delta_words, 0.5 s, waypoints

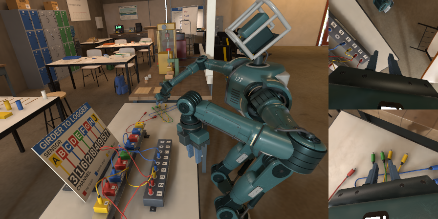R -77 613 1436, -34 79 52, 83 -1 56, 29. L 77 447 557, 8 100 5, 54 0 -84, 29. Base. Camera 672, -3 42 91, 100 6 0

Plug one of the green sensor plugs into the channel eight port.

R left 52 down 37 away 11 cw 8 L left 1 down 1 away 1 tipaway 0 B500500500
